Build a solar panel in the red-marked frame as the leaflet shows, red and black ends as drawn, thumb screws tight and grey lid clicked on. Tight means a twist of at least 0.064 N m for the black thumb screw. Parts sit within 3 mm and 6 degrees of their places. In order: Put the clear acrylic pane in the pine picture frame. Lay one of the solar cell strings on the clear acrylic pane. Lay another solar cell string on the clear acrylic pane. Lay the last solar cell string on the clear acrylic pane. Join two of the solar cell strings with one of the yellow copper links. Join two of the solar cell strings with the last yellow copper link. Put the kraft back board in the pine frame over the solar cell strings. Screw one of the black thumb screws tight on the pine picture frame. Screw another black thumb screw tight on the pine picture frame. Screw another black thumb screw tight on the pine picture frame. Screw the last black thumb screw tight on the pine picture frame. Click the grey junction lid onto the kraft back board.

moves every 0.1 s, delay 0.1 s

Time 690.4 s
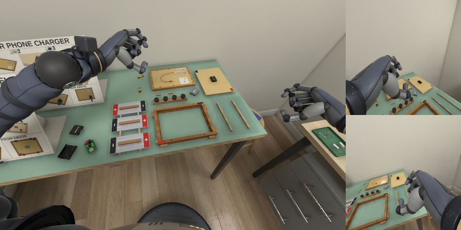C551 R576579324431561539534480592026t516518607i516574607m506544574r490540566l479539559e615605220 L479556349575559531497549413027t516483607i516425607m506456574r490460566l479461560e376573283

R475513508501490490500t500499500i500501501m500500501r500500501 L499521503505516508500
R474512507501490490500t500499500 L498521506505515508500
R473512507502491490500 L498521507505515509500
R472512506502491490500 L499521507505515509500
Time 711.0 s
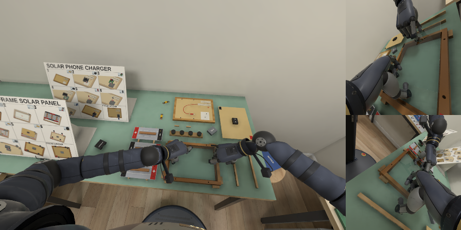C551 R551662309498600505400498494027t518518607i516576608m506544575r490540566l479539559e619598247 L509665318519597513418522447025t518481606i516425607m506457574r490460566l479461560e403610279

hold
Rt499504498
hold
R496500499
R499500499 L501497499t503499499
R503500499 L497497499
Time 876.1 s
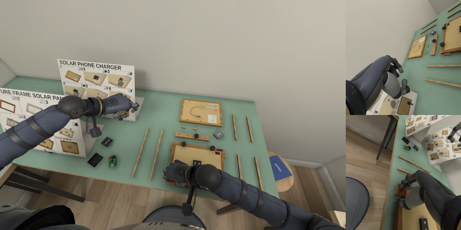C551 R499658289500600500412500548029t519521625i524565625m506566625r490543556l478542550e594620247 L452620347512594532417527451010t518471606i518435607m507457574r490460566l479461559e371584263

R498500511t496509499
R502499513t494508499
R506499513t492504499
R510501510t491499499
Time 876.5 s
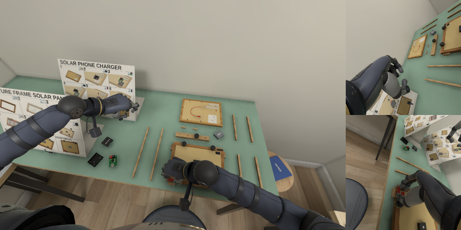C551 R498658293499600500412499548017t521534623i524565625m506566625r490543556l478542550e592620250 L452620347512594532417527451010t518471606i518435607m507457574r490460566l479461559e372584263

R511502506t492495500
R512502502t494491502
R511501498t497489503
R509501494t500488503
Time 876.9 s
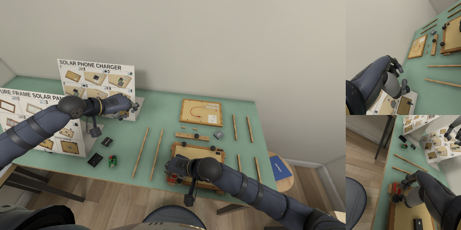C551 R502658294500600500412500548018t510533623i524565625m506566625r490543556l478542550e596618250 L452620346512594532417527451010t518471606i518435607m507457574r490460566l479461559e372584262

R507501492t502490502
R504501490t504492501
R500501490t506495501
R496500492t506499500
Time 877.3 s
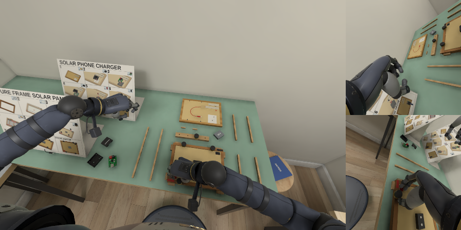C551 R503658291500600500412500548028t511522624i524565625m506566625r490543556l478542550e597618247 L452620346512594532417527451010t518471606i518435607m507457574r490460566l479461559e371584262

R493500494t505502500
R492500496t504504500
R491500499t503506500
R491500503t502507499
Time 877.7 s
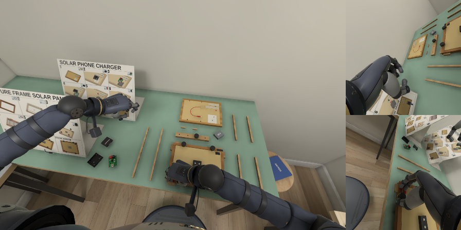C551 R500658289500600500412500548031t517520625i524565625m506566625r490543556l478542550e595619246 L452620347512594532417527451010t518471606i518435607m507457574r490460566l479461559e371584262

R492499506t500508499
R495500509t498510498e496500509
R498500511t496509498
R502499513t494508498
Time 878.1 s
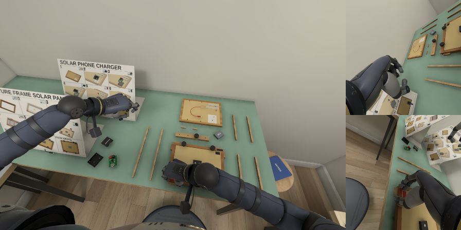C551 R498658291500600500412500548025t522526624i524565625m506566625r490543556l478542550e593620249 L452620347512594532417527451010t518471606i518435607m507457574r490460566l479461559e372584263

R506499513t492504499
R509500510t491500500
R511502506t492496501
R512502502t494492502
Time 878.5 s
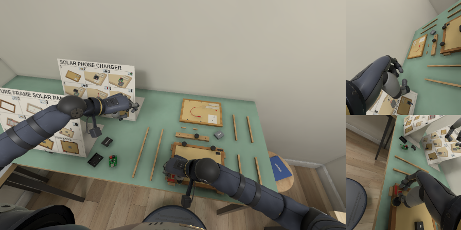C551 R499658294499600500412499548014t516537621i524565625m506566625r490543556l478542550e593619251 L452620346512594532417527451010t518471606i518435607m507457574r490460566l479461559e372584262

R512502498t497490503
R509501494t500488503
R506501492t502490502
R503501490t504492501
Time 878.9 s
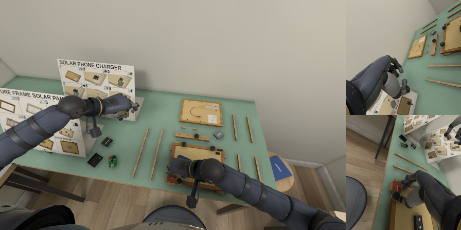C551 R503658293500600500412500548024t509527624i524565625m506566625r490543556l478542550e597617249 L452620346512594532417527451010t518471606i518435607m507457574r490460566l479461559e371584262

R500501490t506495501
R497500491t507498501
R494500493t506501500
R491500496t504504500
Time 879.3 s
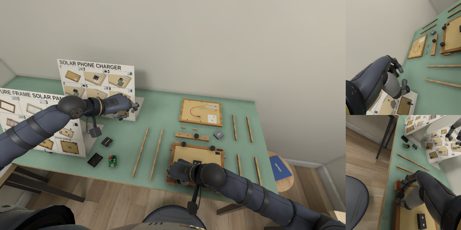C551 R503658290500600500412500548030t514520625i524565625m506566625r490543556l478542550e597618247 L452620347512594532417527451010t518471606i518435607m507457574r490460566l479461559e371584262

R491500499t503506499
R492500503t501507499
R492499506t500508499
R494499509t499509499
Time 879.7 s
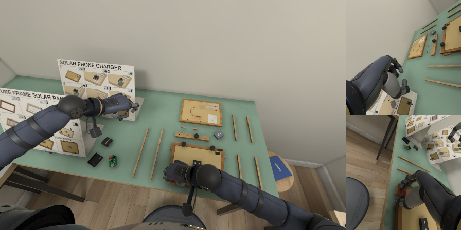C551 R499658289500600500412500548031t519520625i524565625m506566625r490543556l478542550e594620248 L452620347512594532417527451010t518471606i518435607m507457574r490460566l479461559e371584263

R497500512t497512498
R501500513t495510498
R505499513t492511498
R509500512
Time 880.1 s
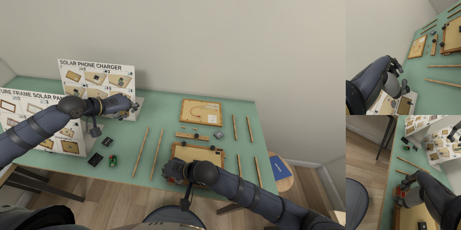C551 R498658292500600499412500548026t525525624i524565625m506566625r490543556l478542550e592620250 L452619347512594532417527451010t518471606i518435607m507457574r490460566l479461559e372584263

R511500512t488508498
R513500510t483507498
R514500508t481505498
R514501506t478502499
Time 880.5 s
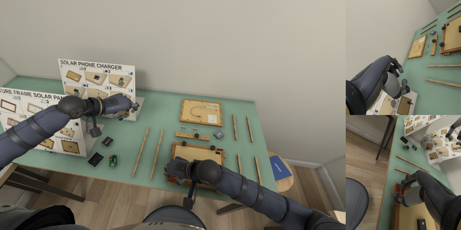C551 R501658292499600499413500549017t529533622i524565625m506566625r490543556l478542550e595619250 L452619347512594532417527451010t518471606i518435607m507457574r490460566l479461559e372584263

R512501504t476498500
R510501502t473495500
R509501501t475491500
R512501502t474488500
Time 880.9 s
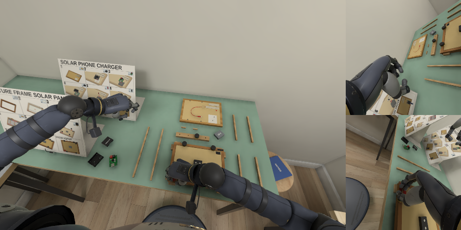C551 R502658290499600499413499548011t523539621i524565625m506566625r490543556l478542550e597618248 L452620347512594532417527451010t518471606i518435607m507457574r490460566l479461559e372584263

R515501503t475484500
R514501505t475480501
Rt476483500
R503501503t497496500m500501500r500499501l500499501
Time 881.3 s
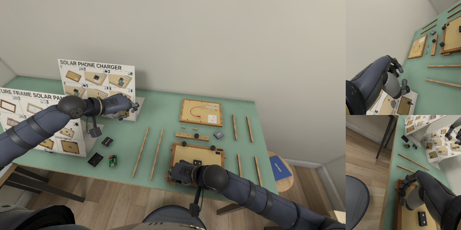C551 R505658290500600501413499549027t500524622i524565625m506566625r490543556l478542550e599617246 L452619347512594532417527451010t518471606i518435607m507457574r490460566l479461559e371584263

Rt514503502i500501500r500499502l501497503
Rt517506502r500499505l500499504
Rt512505501r500499504l501498504
Rr500499507l501499506
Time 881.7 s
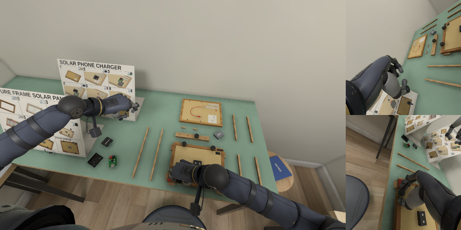C551 R505658290500600500412500548026t513526624i524566625m506567625r490541560l478540555e600617246 L452620347512594532417527451010t518471606i518435607m507457574r490460566l479461559e372584263

R500500500m501500500r500499505
Rr500499504
Rr500500502
R500500499
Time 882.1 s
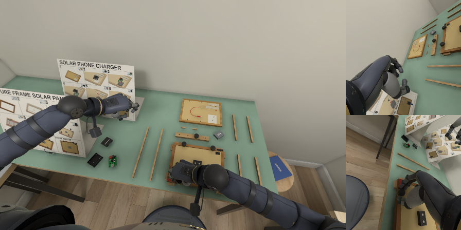C551 R505658289500600500412500548025t514527624i524566625m507566625r490540565l479539559e599617246 L452620346512594532417527451010t518471606i518435607m507457574r490460566l479461559e372584262

hold
Rt501503500i500496500m500495500
hold
Rt501503500i500496500m500495500
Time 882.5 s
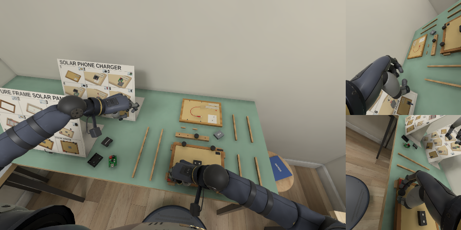C551 R505658289500600500412500548021t515528624i524564625m507564625r490540566l479539559e599617246 L452620346512594532417527451010t518471606i518435607m507457574r490460566l479461559e371584262

Rt500498501i500496501m499500500
Ri500496500
Rt500501500i500499500m500499500
Rt501507499i499497499m500496499r500500499
Rt501512497i499495498m500493498r500500497l500500498
hold
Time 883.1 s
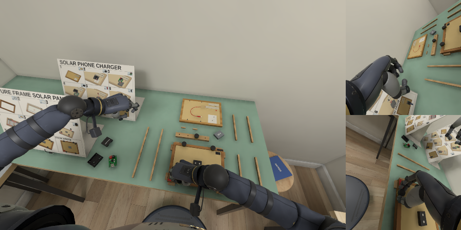C551 R505658289500600500412500548019t515528624i524561626m506563626r490540566l479539559e599617246 L452620346512594532417527451010t518471606i518435607m507457574r490460566l479461559e372584262

Ri499494498m500493498r500500497l501500497
Rt501510497r500500497
Ri499493498r500500497l501501498
Rr500500497l500500498
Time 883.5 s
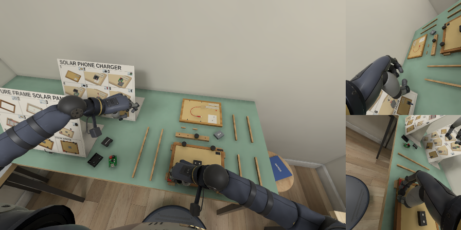C551 R505658289500600500412500548017t515530624i524561625m506562626r490540561l479539555e599617246 L452620346512594532417527451010t518471606i518435607m507457574r490460566l479461559e372584262

Rt500511497r500500497l500500498
Rm500493497l500500498
Rt500512497r500501498l500501498
hold
Rt501513497i498493498r499501498l500501499
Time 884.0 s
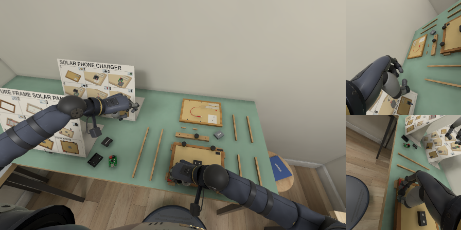C551 R505658289500600500412500548016t515530624i525560625m507561626r491540558l479540553e599617246 L452620346512594532417527451010t518471606i518435607m507457574r490460566l479461559e372584262

Rr499501499l500501499
Rm499492497
Rt501514496r500501499l500501499
Rr500501499
Rr500501499
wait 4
R501500501
hold
hold
R501500501m500494498r500500501
Rt500501499i501501499m499501499l500500501
